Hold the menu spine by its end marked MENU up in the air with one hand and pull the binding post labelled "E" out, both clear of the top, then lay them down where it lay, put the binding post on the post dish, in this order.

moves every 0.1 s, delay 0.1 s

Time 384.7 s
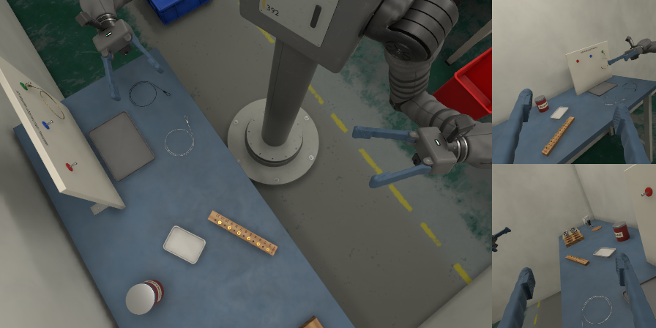C575 R431678349548508412414526456124e442690476 L563657297400507493496541591124e625711361

hold
R500500497501501500500 L498502497500500499500
R501501491502502500493 L495506493501501497494
R502502480504504501500 L489513485501502493500
R502503468507506502493 L483521476502503489488
R503505456511508503500 L476529466502504485500
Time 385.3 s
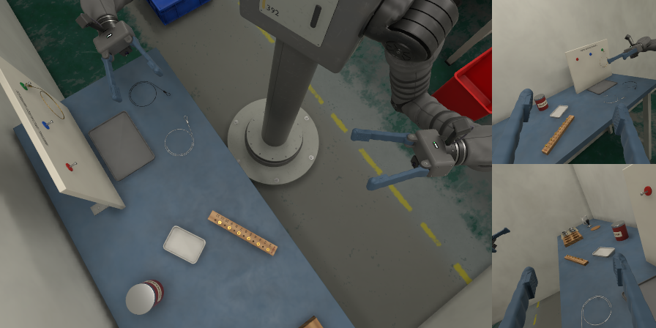C575 R431678346546509412414527458117e441690475 L562658295401509494498540591118e626710359

R504505445514510504493 L472536458503505481494e525482445
R506506438515512504500e453483463 L468540453503506479500
R509506435515513504493e455488451 L467542450504506477494
R512506435515514504500e463498439 L467543450504506477500
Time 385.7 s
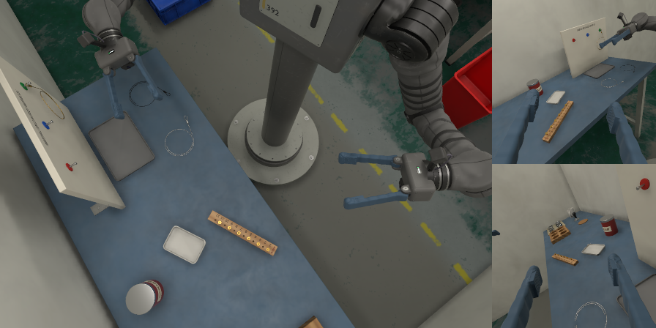C575 R433680331538523410409529469103e429686468 L553668284404526501511537592106e633706344

R516506436516514505492e471506427 L467543449504505477494
R520506437516514505500 L467544450503505477500
R525505439516514505493 L467544450503505477494
R529505445515514504500 L469543454503505478500e487464433
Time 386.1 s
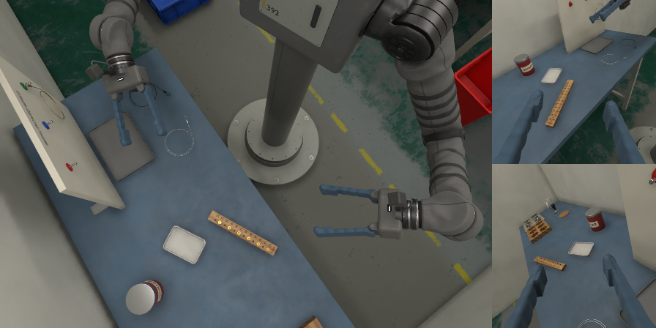C575 R437683311524539411405528486088e419687447 L543681268413548510526528593094e637696321

R531504452514513504500 L473540458502504480500e480469441
R533503459513511503493e488485423 L476537464502504482494e475475450
R532501467511509503500e470454437 L480532470501503485500
R529501475509507503500e456425449 L482528477501503487500
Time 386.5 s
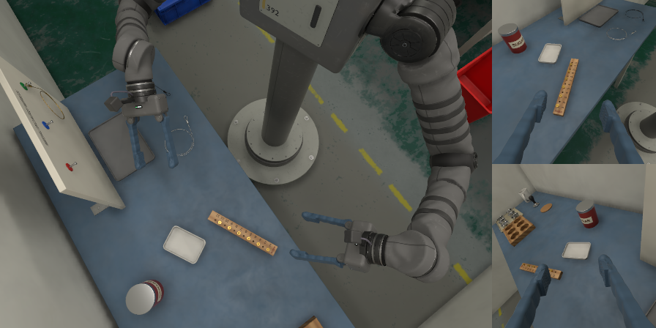C575 R447684295511553416403525503074e418689420 L534694255426566517537518591082e632685301

R524503482507506503500e454407456 L485524482501502489500
R520505486507506502500e463404458 L486523485501502490500
R519505487507506501493e477410455 L486524486501502491494
R523505485509507501500e492420446 L484530490501503489500
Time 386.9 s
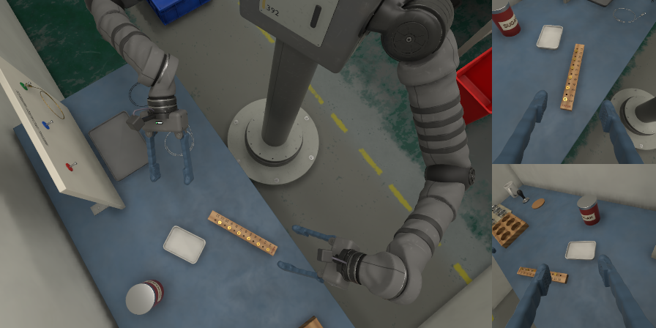C575 R456685288502560420403521513074e405665404 L528702248436574521542511590082e625681291

R528505483510507502493e507436438 L482537493501503487494
R528505484510507502500e515456442 L484537498501503487500
R523503488508505502500 L488530501501503490500
R515502493 L493519502
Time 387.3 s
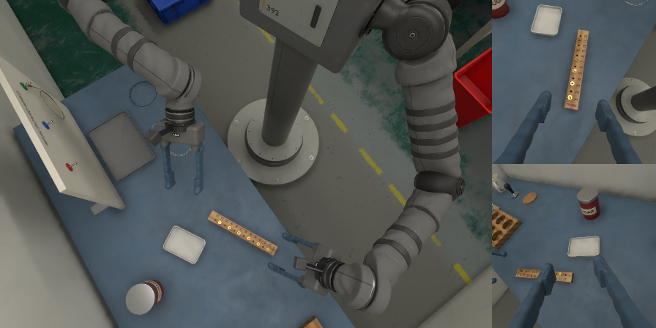C575 R464687283496567426404518522060e405643386 L523713245447581524546503589070e616680286

L496509501500501497500
hold
R501500500501500500500 L500501500
hold
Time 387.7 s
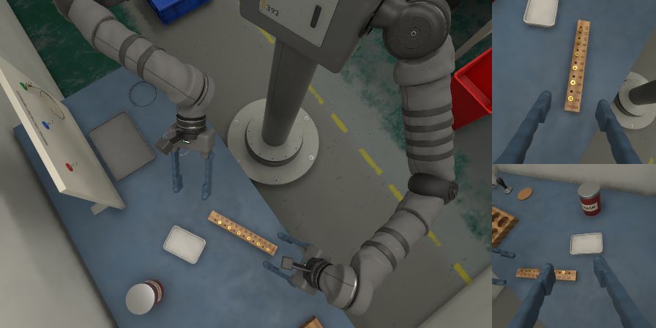C575 R468687281493570429405516525060e408640380 L521717246452584526547500588070e613680284

hold
L498505501
L495510502501500500492
L492520505
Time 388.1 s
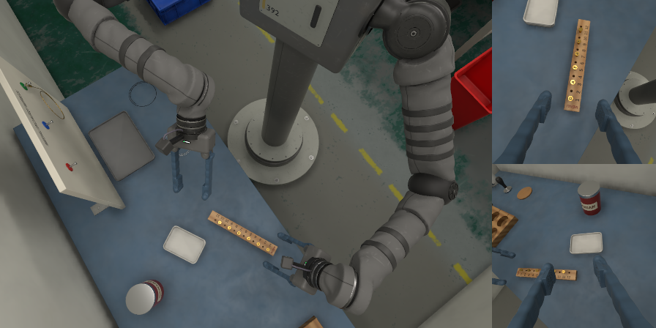C575 R468687281493571430405516525060e408640380 L521718246452584525547501588070e613680285

L489527506501500500484
L489529507
L489525506500499500491
L492519504
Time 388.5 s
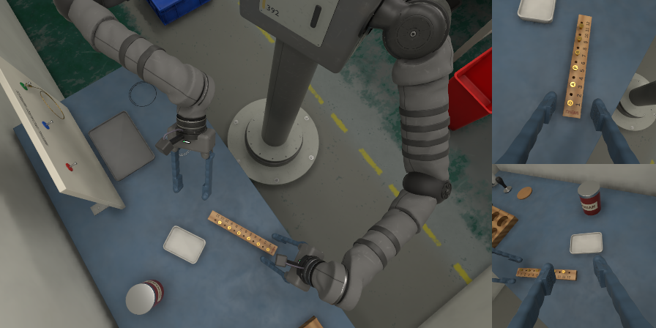C575 R468687281493571430405516525060e408640380 L519725248452584527547499588054e611683286

L495514503
hold
L499504501
hold
